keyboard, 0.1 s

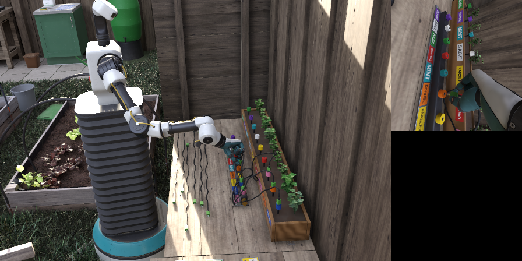R 146 981 1535, 47 83 -30, 58 -3 82, 0, tips 19 37 124, 17 58 126, 7 44 64, -10 42 56, -22 41 51. Base. Camera 1066, -3 47 88, 100 6 0

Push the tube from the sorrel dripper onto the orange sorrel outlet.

> f2 l1
